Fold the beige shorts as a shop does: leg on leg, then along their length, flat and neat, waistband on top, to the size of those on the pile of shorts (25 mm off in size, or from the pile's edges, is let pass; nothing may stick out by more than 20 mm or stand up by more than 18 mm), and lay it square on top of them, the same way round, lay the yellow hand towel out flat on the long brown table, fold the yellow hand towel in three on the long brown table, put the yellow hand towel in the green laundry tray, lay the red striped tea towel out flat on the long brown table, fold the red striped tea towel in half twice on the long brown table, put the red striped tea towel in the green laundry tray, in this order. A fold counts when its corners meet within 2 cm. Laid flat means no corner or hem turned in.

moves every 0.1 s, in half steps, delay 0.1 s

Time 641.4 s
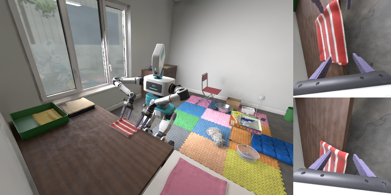C524 R449681509472576441547565560088e416608598 L489681479450576458546565561078e577591473

R494494493 L494496493497500503500
R501492503497500503490 L499492502497500503487
R505490504496500505490 L504490506497500503500
R502494505497500503490 L505492504497500503490
R505496504497500501487 L505494504497500503500
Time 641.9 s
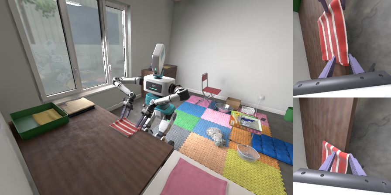C524 R448679507470573439545567559055e416608598 L488679478448573456545567559052e577592472

R504496506497500501490 L505496504497500501491
R505496504497500503490 L504498506497500501500
R502496505497500503490 L502496505497500503491
R504498506 L502496505
R503496503497500501497 L503498503497500501500
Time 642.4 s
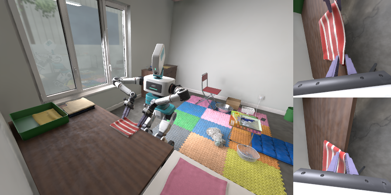C524 R449678509469571437544570557025e416608599 L489678479447571454544570557024e578592472

L503498503
hold
hold
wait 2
R501500503
hold
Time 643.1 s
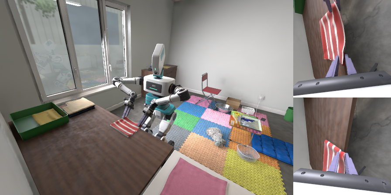C524 R450677509468570436543571556022e416608599 L489677480446570453543571556024e578592472

hold
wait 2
R502500501500500500497 L500500500500500500496
R502498501500500500505 L502500501
R504498501 L501500503
R503498503499500502505 L501498503499500502500
